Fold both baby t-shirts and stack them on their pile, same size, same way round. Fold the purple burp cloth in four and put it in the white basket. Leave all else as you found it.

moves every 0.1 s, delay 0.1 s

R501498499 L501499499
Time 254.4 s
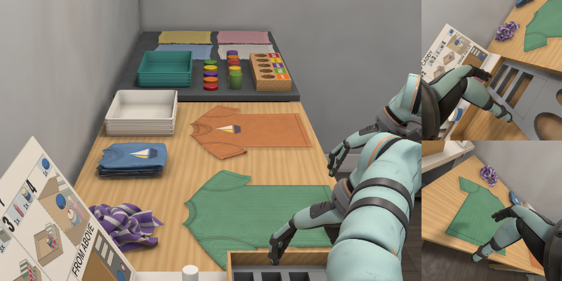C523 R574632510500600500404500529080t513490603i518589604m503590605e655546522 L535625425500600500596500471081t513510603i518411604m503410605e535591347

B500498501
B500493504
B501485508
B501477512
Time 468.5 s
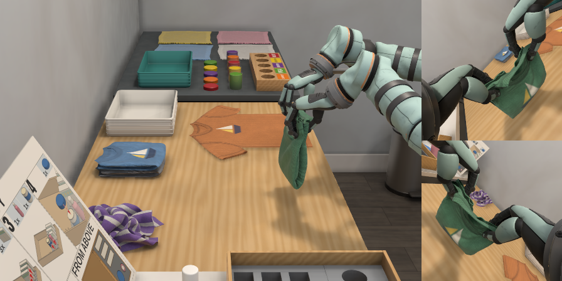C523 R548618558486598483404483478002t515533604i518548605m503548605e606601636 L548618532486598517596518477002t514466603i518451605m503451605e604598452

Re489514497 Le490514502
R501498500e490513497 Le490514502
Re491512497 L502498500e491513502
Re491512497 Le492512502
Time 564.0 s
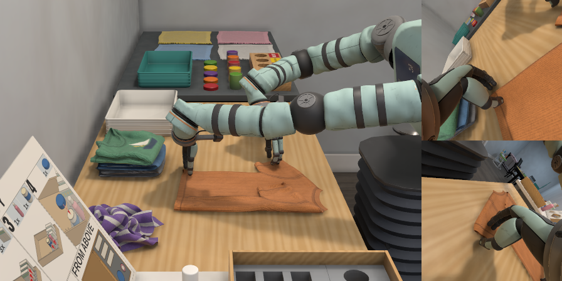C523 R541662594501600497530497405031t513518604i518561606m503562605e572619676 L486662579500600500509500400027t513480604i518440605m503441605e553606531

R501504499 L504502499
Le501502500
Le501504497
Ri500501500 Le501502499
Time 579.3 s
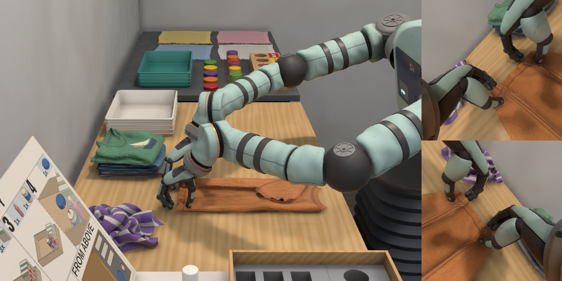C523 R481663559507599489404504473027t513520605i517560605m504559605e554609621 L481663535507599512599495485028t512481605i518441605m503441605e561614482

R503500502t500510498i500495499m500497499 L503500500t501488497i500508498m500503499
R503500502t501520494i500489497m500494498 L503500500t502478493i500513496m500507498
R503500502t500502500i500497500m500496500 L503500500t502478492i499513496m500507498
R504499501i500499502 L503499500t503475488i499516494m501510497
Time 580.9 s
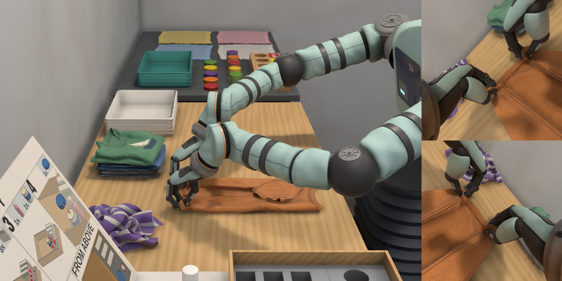C523 R485663560506599489404502473000t512541600i517549604m503548604e554610628 L484663534506599512599496485000t512461601i519455604m502452604e563614479

Lt505476486
Lm501511495
hold
Rt505521487 Li498520490
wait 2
R501495501 L502495500t506475485i498520489m502512495
R502492501 L503492500
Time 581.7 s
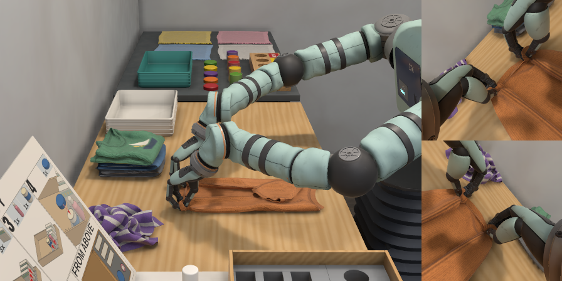C523 R485662560506599489404503473000t512542600i518548604m504548604e554610628 L484663534506599512599496485000t511461601i519456605m502452605e563614479

R502490501500500499500 L503490500500500501500
R503488501 L504488500
R505486502500500501500 L506485500500500502500
R508483502499500503500 L508483501501500503500
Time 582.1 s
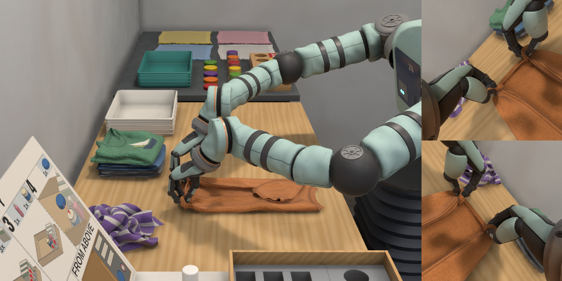C523 R485658560506599489404503473000t512542600i518548604m504548604e553609628 L486659534505599512599497485000t510461601i518455605m504451605e564613477

R510482501499500504500 L509482501501500504500
R510482501499500504500 L510482501500500504500
R509482501499500503500 L509482501500500504500
R510482501499500503500 L509482500501500503500
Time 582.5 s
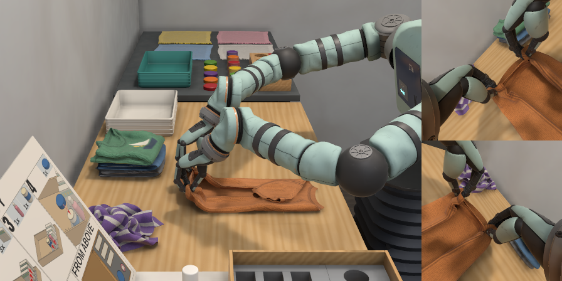C523 R489651560501599488404497473000t512542600i518548604m504548604e552607634 L489651534499599512599503485000t510461601i518455605m504451606e566611473

R513482501498500504500e499494512 L513483500501500504500
R517483501498501505500 L517483501501501505500
R518483501499501505500 L519483501501501505500
R519483501499500505500 L519483500501501505500e508492488
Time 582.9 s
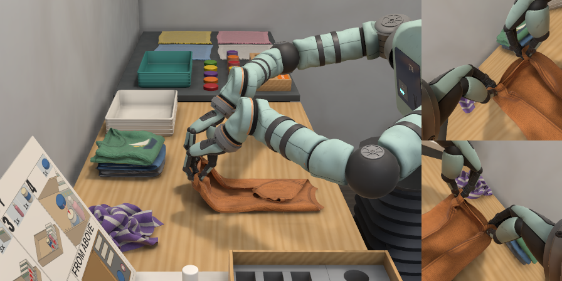C523 R494644560494599486404490474000t512542600i518548604m504548604e552605640 L494644534492599514598510485000t510460601i518455605m504451606e569609468

R519484501498500505500 L518483500500501505500
R518485501498501504500 L518484501500501505500
R519488500499501504500 L519487501501501504500
R520491500499501503500 L520491500501501503500
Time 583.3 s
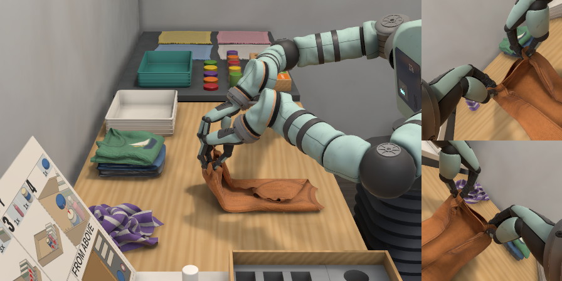C523 R502638560486598484405482475000t512542600i518548604m504548604e553604644 L502638534484598515597518484000t510460601i518455605m504451606e573605462

R521492500499501503500 L521493500500501503500
R521492500500500503500 L521492501500501503500m500513493
R521493501500500503500 L521492501501501502500
R520493501499501502500 L519493500501500502500
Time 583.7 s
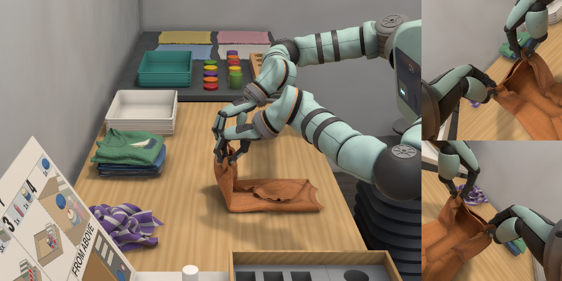C523 R510635560481597483406477476000t512542600i518548604m504548604e553604646 L511635533480597516596523483000t510460601i518455605m504451606e578604458

R513495501 L512496501500500501500
L505498501
hold
hold
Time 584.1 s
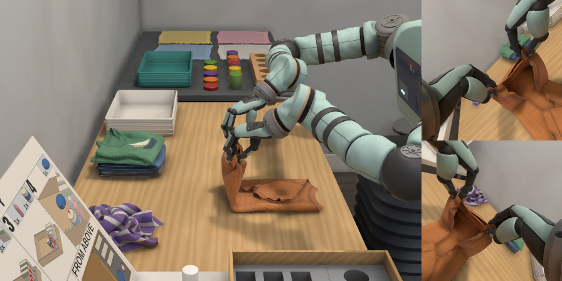C523 R514634560480596483406476477000t512542600i518547604m504548604e553605647 L515634533479596517595524483000t510460601i518455605m504451605e580603455

hold
hold
L501498501
L500498501
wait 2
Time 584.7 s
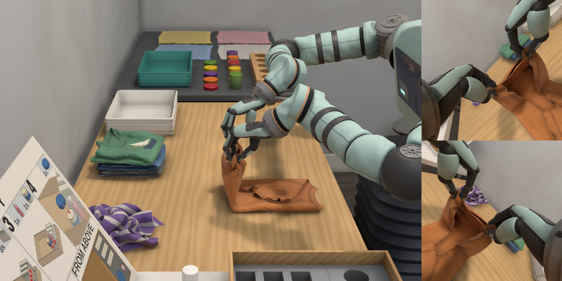C523 R514634560480596483406476477000t512542600i518547604m504548604e553605647 L514634533479596516596524483000t510460601i518455605m504451605e580603455

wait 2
R500499502 L500499502 B499501500
R499499503e500497502 L499499503 B498502500
R498498504 L498498504 B497503500
R497498504 L497498504500500501500 B496504500
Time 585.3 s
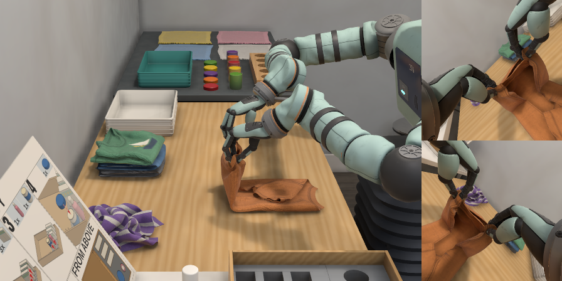C523 R514634560480596482406476477000t512542600i518547604m504548604e554604647 L514634533479596517596524482000t510460601i518455605m504451605e580604456

R496498505 L496498505 B495505500
R495498506 L495498506 B494506500
R494498508 L494498507 B493506500
R494498508500500501500 L493498508 B492507500
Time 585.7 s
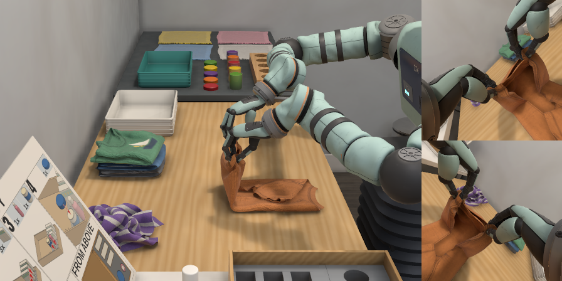C523 R514634560480596483406476477000t512542600i518547604m504548604e556604647 L514634533478596517595524482000t510460601i518455605m504451605e580605456

R493498509 L493498509 B491508500
R492499510 L493498509 B491509500
R492498509 L492498510 B490510500
R490498510 L490499510 B489510500
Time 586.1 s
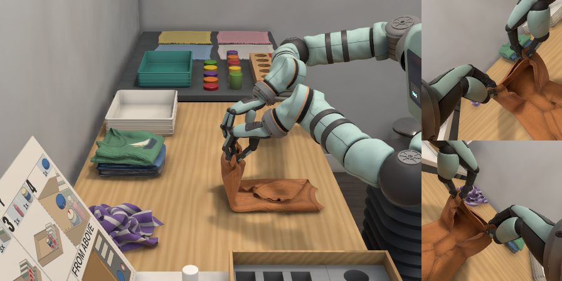C523 R514634560479596483406476477000t512542600i518547604m504548604e561603647 L514634534478596517595524482000t510460601i518455605m504451605e580606456

R490498511 L490499510 B489510500
R490498512 L490498512 B489511500
R490499511 L490498512 B488511500
R490499511 L490498511 B488511500
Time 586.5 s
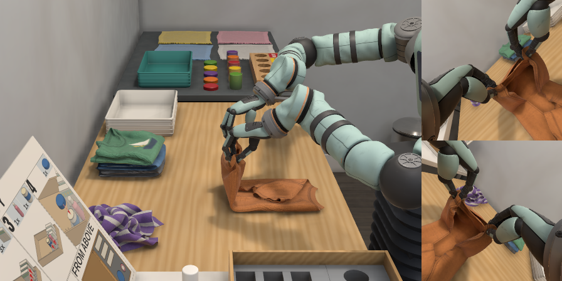C523 R514634560479596483406476477000t512542600i518547604m504548604e566603645 L514634534479596516595524482000t510460601i518455605m504451605e580607456

R490498512 L490497512 B488511500
R489498512 L489498512 B488512500
R489498512 L489499511 B488512500
R489498511 L490499511 B489511500
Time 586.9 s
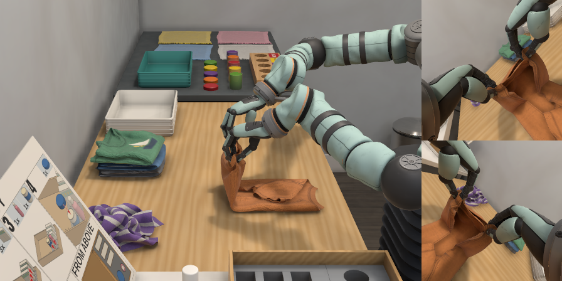C523 R514634560479596483406476477000t512542600i518547604m504548604e572602643 L514634534478596516595524483000t510460601i518455605m504451605e581608457

R490499511 L490498511 B489510500
R490499511 L490498511 B489510500
R491498511 L491498511 B489510500
R492498510 L492498510 B490510500
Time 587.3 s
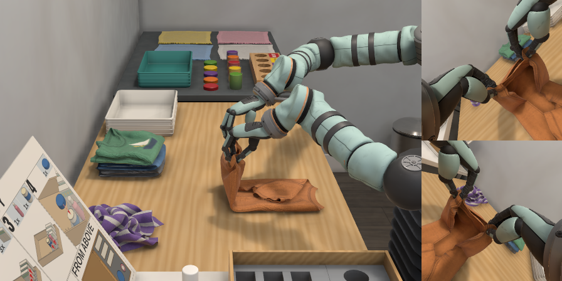C523 R514634560480596483406476477000t512542600i518547604m504548604e578602640 L514634533479596516595524482000t510460601i518455605m504451605e583609458

R492498509 L492498509 B490510500
R492498508 L492498508 B491509500
R493498507 L493498507 B492507500
R494499507 L494498507 B493506500
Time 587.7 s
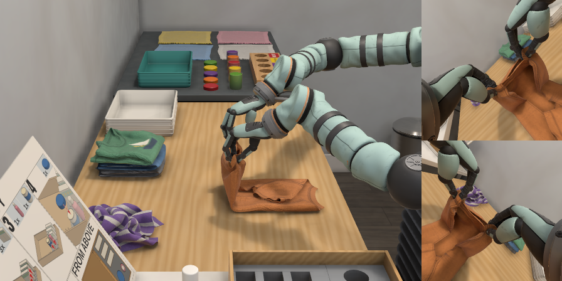C523 R514634560479596483406476477000t512542600i518547604m504548604e583602638 L514634533479596517595524483000t510460601i518455605m504451605e585609459

R495499507 L495499507 B494506500
R496498506 L496498505 B495506500
R497498504 L497498504 B495505500
R498498502 L498499503 B496503500
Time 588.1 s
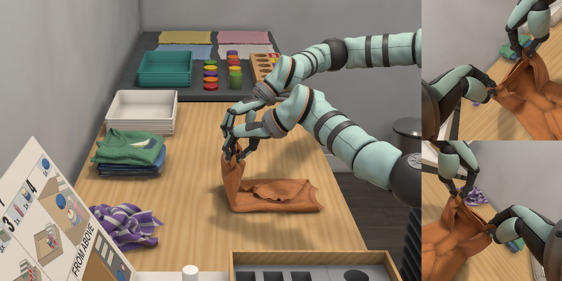C523 R514634560479596482406476477000t512542600i518547604m504548604e586601636 L514634533478596516595524483000t510460601i518455605m504451605e586609459

R499498502 L499498502 B498502500
L500498502
hold
hold
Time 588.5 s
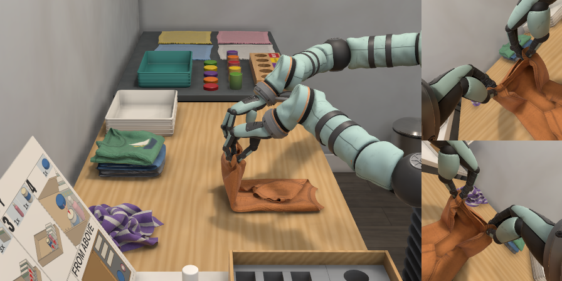C523 R514634559479596483406476477000t512542600i518547604m504548604e587601635 L514634533478596516595525483000t510460601i518455605m504451605e586609459

hold
hold
R506494501499500501500 L506494500501501501500
R510490501499500502500 L510490500501502502500
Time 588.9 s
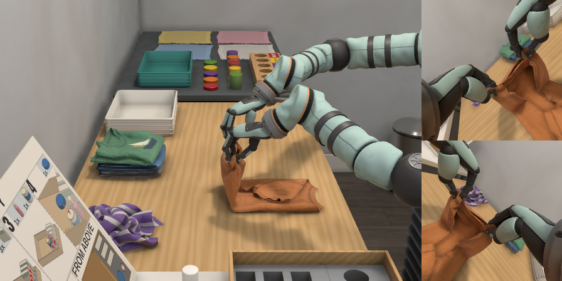C523 R514634559479596483406476477000t512542600i518547604m504548604e587601635 L514634533478596516595525482000t510460601i518455605m504451605e586609459

R512488501499500502500 L511488500501503502500
R513489501498500502500 L511488500501503502500
R514493501498500502500 L514492500501502502500
R516496500499500503500 L516496500501501503500
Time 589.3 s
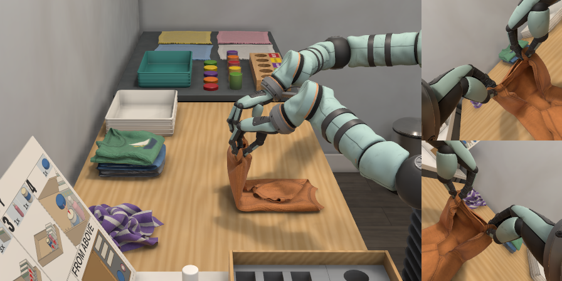C523 R518630560476595480407472478000t512542600i518547604m504548604e589601638 L518630533476595519594528479000t510460601i518455605m504451605e587608456

R517497500500501503500 L517498500501501503500
R518499500499501503500 L518499500501501503500
R520504500499501504500 L520504499501501504500
R522508500499500505500 L522508500501500505500
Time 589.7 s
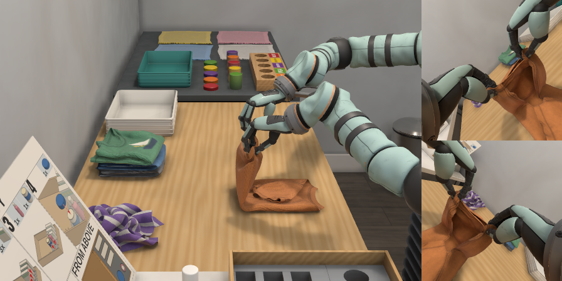C523 R525629560472594479408468479000t512542600i518547604m504548604e591602642 L525629533472594521592532478000t510460601i518455605m504451605e590610452

R523510500499500505500 L523509500501500506500
R523510500499500505500 L522510500501500506500
R520511500499500505500 L520511500501500505500
R517512500499500505500e508514505 L517512500501500504500
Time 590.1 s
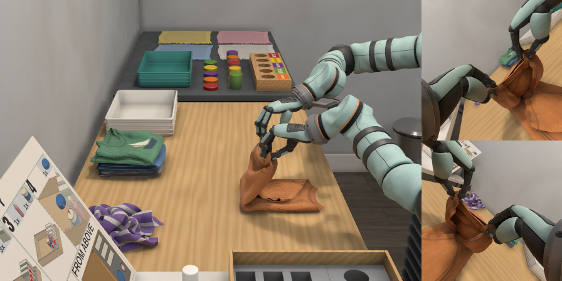C523 R534633560464591478410460480000t512542600i518547604m504548604e595609645 L534633533464591522589540479000t510460601i518455605m504451606e595617449

R516513500499500505500e508514504 L516513500501500504500
R515513500499500504500 L516513500501500504500
R516513500499500504500 L516513500501501505500
R516513500499500504500 L515513500501500505500e512512496
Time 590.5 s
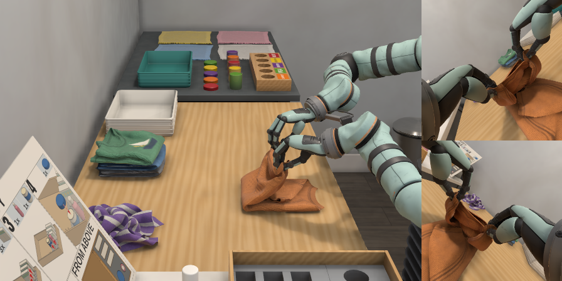C523 R541639560458588477414454481000t512542600i518547604m504548604e599616647 L541639533458588524586546480000t510460601i518455605m504451606e600624447

R514513500499500505500 L513513500501500504500
R512513500499500505500 L512513500501500504500
R511514500499500504500 L511514500501500504500
R510514500499500504500 L510513500501500505500
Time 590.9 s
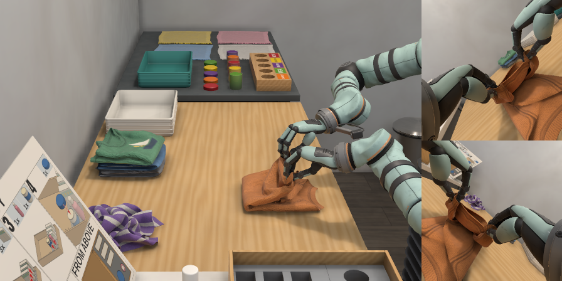C523 R547646560452584475417447482000t512542600i518547604m504548604e604623648 L546646533453584525583552480000t510460601i518455605m504451606e605630445

R510513500499500505500 L511513500501500505500
R511513500499500505500 L511513500501500504500
R509511500499500504500e507509501 L509511500501500504500
R507509500499500503500 L507510500501500504500
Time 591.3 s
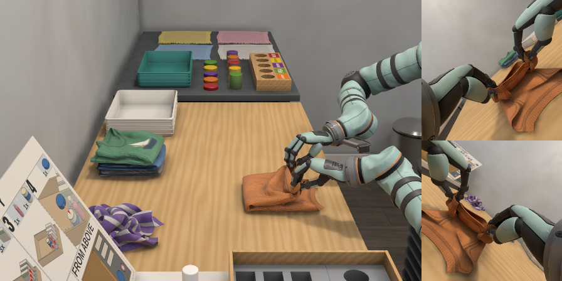C523 R551652560446580474421442482000t512542600i518547604m504548604e609630649 L550652533447581527579558481000t510460601i518455605m504451606e611636445

R506508500499500503500 L505509500501500503500
R506508500499500504500 L505507500501500503500
R506508500 L506507500501500503500e505503499
R506506500500500502500 L507506500501500503500
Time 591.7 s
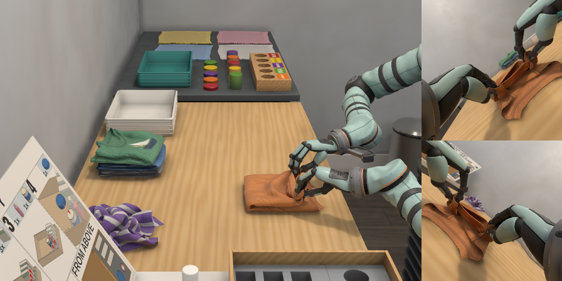C523 R553656560442577473424437483000t512542600i518547604m504548604e612633649 L553656533443577528576562482000t510460601i518455605m504451606e615640444

R504503500 L504503500
R502500500499500501500
hold
R500498500
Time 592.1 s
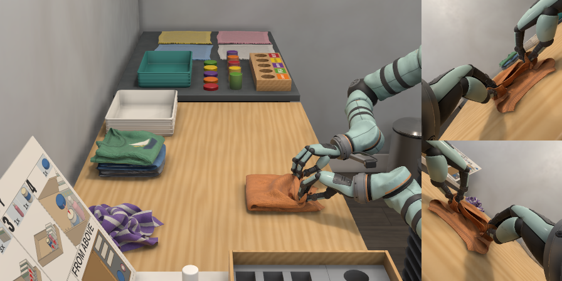C523 R554658560441576473425436484000t512542600i518547604m504548604e614635649 L554658533441576528574565483000t510460601i518456605m504451606e617640444

hold
hold
R501499499 L501499499
L500499498
hold
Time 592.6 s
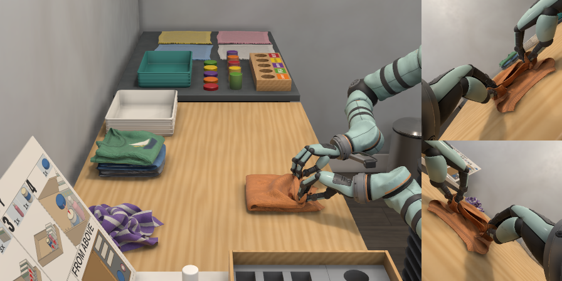C523 R554658560441576473425436484000t512542600i518547604m504548604e614635649 L554658533441576528574565483000t510460601i518456605m504451606e617640444

R500498500
hold
hold
hold
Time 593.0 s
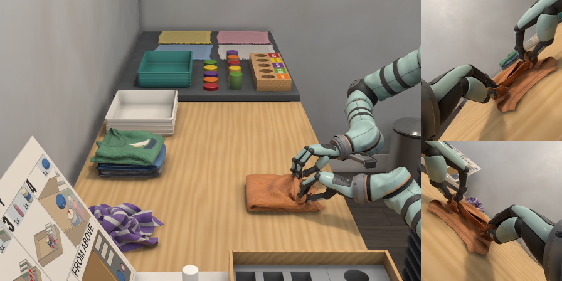C523 R554658560441576473425436484000t512542600i518547604m504548604e613635648 L554659533441576528574564483000t510460601i518456604m504451606e617640444

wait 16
B494500500
B480500500
B465500500
B455500500
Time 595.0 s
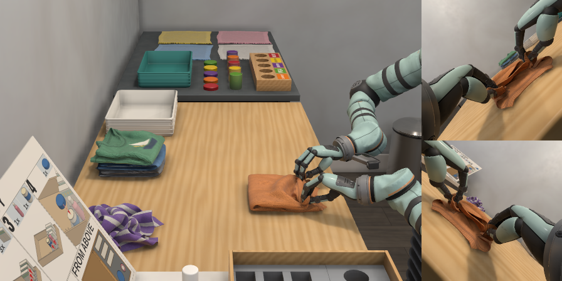C523 R558659560441576473425436484000t512542600i518547604m504548604e617635648 L558660533442576528575564483000t510460601i518456604m504451606e621640444

B453500500
B460500500
B473500500
B489500500
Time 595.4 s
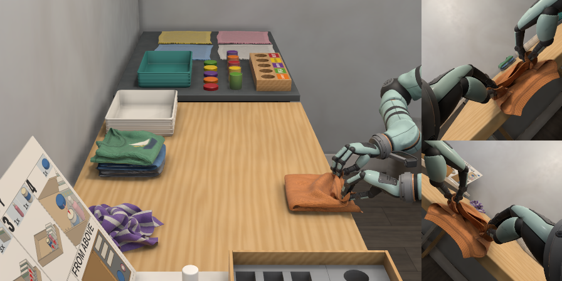C523 R580657559440575473426435484000t512542600i518547604m504548604e636635648 L580657532440575528574565483000t510460601i518456604m504451606e640640444

hold
hold
hold
hold
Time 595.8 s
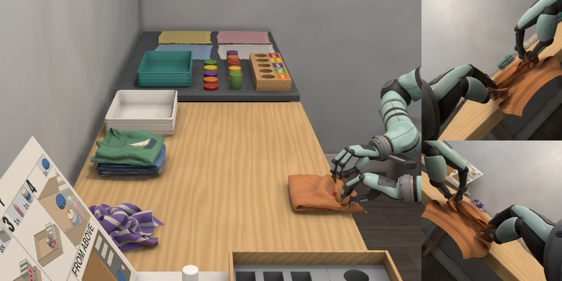C523 R578659559441576473425436484000t512542600i518547604m504548604e639635648 L578659532441576528575564483000t510460601i518456604m504451606e642640444

hold
hold
hold
hold
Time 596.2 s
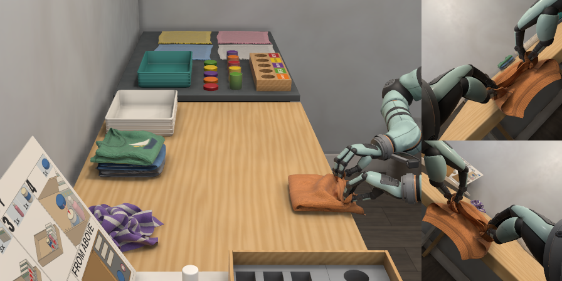C523 R580658559441576473425436484000t512542600i518547604m504548604e639635648 L579658532441576528574565483000t510460601i518456604m504451606e642640444

hold
hold
hold
R505501501500500502500 L505501500500500502500
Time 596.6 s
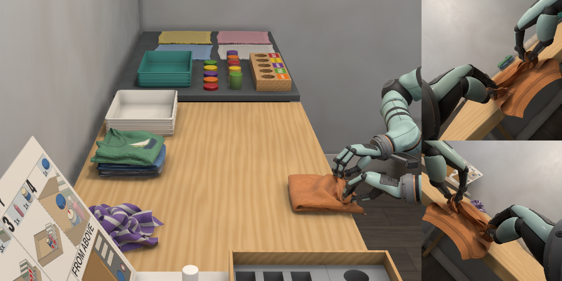C523 R580658559441576473425436484000t512542600i518547604m504548604e639635648 L579658532441576528574565483000t510460601i518456604m504451606e642640444

R508503501499500504500 L508502501500500503500
L506501501501500503500
hold
R501499500 L501499500500500500500
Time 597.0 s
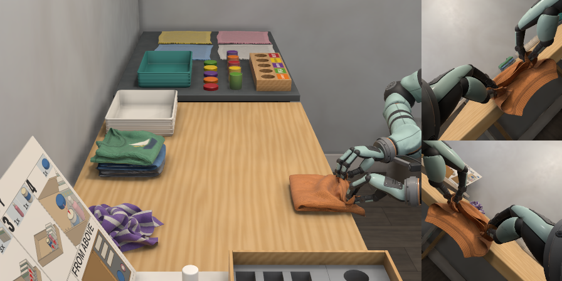C523 R581659560438573472428433484000t512542600i518547604m504548604e641637649 L581660533438573529572567483000t510460601i518456604m504451606e644642444

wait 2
L501498500
hold
Rt505520488i499482491 Lt507476486
R500498500t504512495i499487495m499493497 L500498500t505485493i499512494m500509496
Rt502495502i500498500m499500500 L499497500t504502500i500500499m500502498
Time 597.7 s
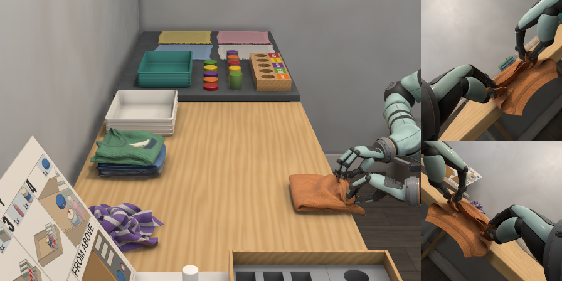C523 R581659560438573472427433484000t511542600i517547604m504548604e641637649 L581659533439574529572567483000t510460601i518456604m504451606e645642444

R500497500t501485504i500504501m500504500 Lt503512503i500492501m500497500
R499497499t502483504i500505501m500504500 L500497500t503513503i500493501m500499499
R499497499t502481503i500509500m500507500 L499497501t504517503i500489501m500494500
R499497500t501492501i500505500m500503500 L499497501t501508501i500495500m500497500
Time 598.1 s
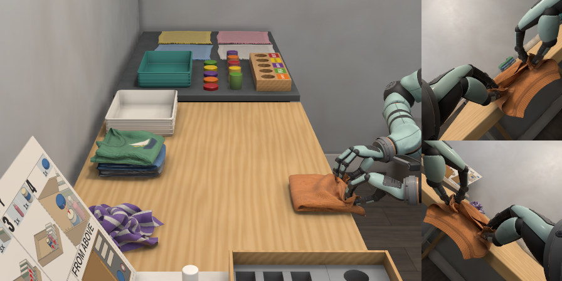C523 R581659559438573472427433484010t513528604i518551605m503552605e641636648 L581659533439574529572567483009t512471604i518450605m504449605e644642444

R499497500t500493500i500506500m500506500 Lt500508500i500493500m500493500
Rt499497500 Lt499504500
R503499500t499498500 L503499500
R507499500 L506499499t500501500
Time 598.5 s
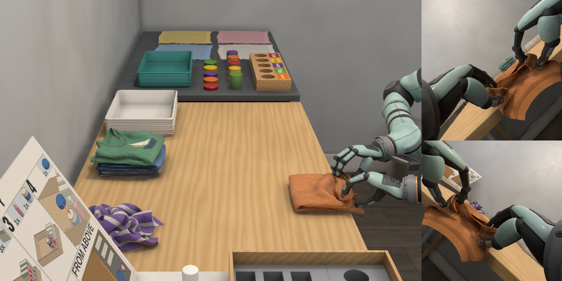C523 R580658559438573472427433484025t513520604i518558605m503558605e640636648 L580659533439574529572567483025t513480604i518442605m504442605e644642444

R511497501 L511497498
R514494503 L514494497
R514492504 L514491497
R514493503500500501500t500496500i500504500m500504500e503498505 L514493497500500501500t500504500i500496500m500496500e504499495
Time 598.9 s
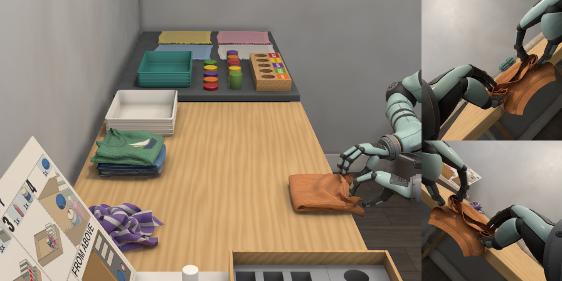C523 R585657560438573472427433484026t512520604i518558605m503559605e643637649 L585657532439574529572567483026t513480604i518441605m504442605e646642443

R515501501499500505500t500491500i500510500m500510500 L515501499501500505500t500510500i500491500m500490500e509503497
R517508499499500508500t500486500i500515500m500514500 L517508501502500508500t500515500i500486500m500485500
R519511498498500509500t500485500i500514500m500514500 L519511502502500509500t500515500i500486500m500486500
R517509498498500508500 L517509502502500508500t500510500
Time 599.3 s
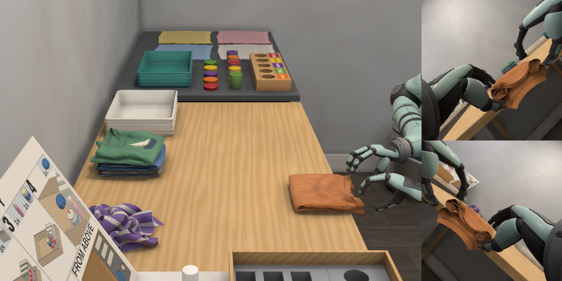C523 R591659560432568471433427485047t512510605i518570605m503570605e647639651 L591659532433568530567573484048t513491605i518431605m503430605e651644441

R510505499 L510505501
Lm500498500
hold
hold
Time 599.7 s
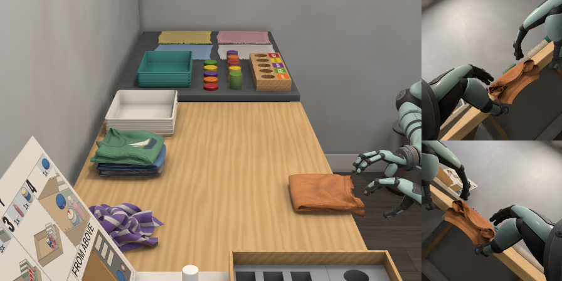C523 R595661560429564470437423486061t512502604i518576605m503576605e651643650 L595661532430564531563576485062t513498605i518424605m503424605e656647442

hold
R500501499499501506500i500501500m500501500 L500501502501499506500t500501500i500499500m500499500
R499504498498502511500t500494500i500507500m500507500 L499504504501498511500t500506500i500493500m500493500
R499505498498502512500t501489499i500511499m500512500 L498505504502498512500t500511499i500491500m500488500
